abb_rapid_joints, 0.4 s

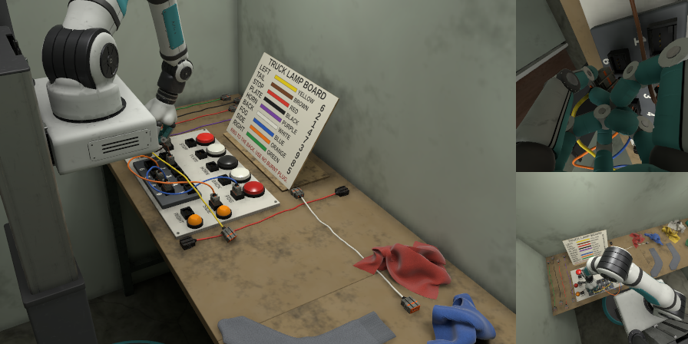R joints -46 53 110 31 40 92, 268 337 103, -44 1 -90, 26 -96 -13, 15, tips 0 -22 152, 25 -8 108, -4 -6 133, -6 17 145, 20 6 93. Torso joints 876. Base. Camera -124 -1027 894, 41 73 -54, 87 -49 1
MoveAbsJ [-46.3,52.9,110.1,30.6,39.6,91.6], vmax, fine, tool0;
g_MoveTo 14.9;
Set_thumb [0.0,-21.6,152.1];
Set_index [25.4,-8.4,108.2];
Set_middle [-4.0,-5.6,133.0];
Set_ring [-6.2,16.7,144.6];
Set_little [19.9,6.3,92.8];
Set_torso [876.4];
Set_base [0.0,0.0,0.0];

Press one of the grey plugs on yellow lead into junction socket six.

MoveAbsJ [-39.5,57.2,109.2,44.7,42.1,82.8], vmax, fine, tool0;
g_MoveTo 0.5;
Set_thumb [0.0,-2.7,143.5];
Set_index [25.5,-8.1,108.9];
Set_middle [-4.4,-5.4,133.3];
Set_ring [-0.3,-3.4,132.6];
Set_little [19.3,6.6,93.8];
Set_base [0.0,-0.1,0.0];
